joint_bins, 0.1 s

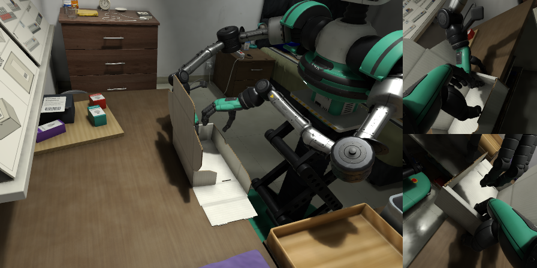R joints 70 42 -84 77 107 -61 -74, 497 -137 786, 0 -4 -100, -13 99 -4, 31, tips 15 24 124, 21 69 125, 4 69 125, -12 70 121, -28 72 109. L joints 53 29 -76 119 15 -69 48, 423 -70 872, 21 -5 -98, -78 60 -20, 56, tips 15 -11 124, 21 -82 126, 4 -82 125, -12 -83 121, -28 -85 109. Torso joints 262. Base. Camera 823 692 1402, -34 -75 -56, -93 34 11

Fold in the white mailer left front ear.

128 131 125 136 122 134 139 81 128 128 128 128 128 128 128 128 128 128 128 128 128 128 128 129 146 130 133 142 145 117 153 128 128 128 128 128 128 128 128 128 128 128 128 128 128 128 129 128 128 128
